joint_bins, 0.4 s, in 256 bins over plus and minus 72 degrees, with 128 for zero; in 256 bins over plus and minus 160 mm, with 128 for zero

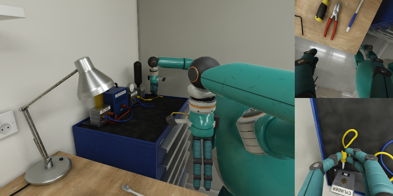R joints 67 103 -40 94 91 -100 -64, 423 -556 57, -3 -25 -97, 23 94 -25, 6, tips 0 -12 145, 12 12 146, -12 12 147. L joints 87 120 -32 144 -47 93 -35, 236 301 114, 0 0 -100, 0 -100 0, 126, tips 0 75 145, 12 -74 147, -12 -74 147. Torso joints 435. Base. Camera 309 720 418, 13 -95 -30, -99 -13 -2

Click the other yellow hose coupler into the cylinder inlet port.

134 117 128 115 119 122 120 0 128 128 128 128 128 128 128 128 128 128 128 128 128 128 128 128 255 128 128 128 128 128 128 128 128 128 128 128 128 128
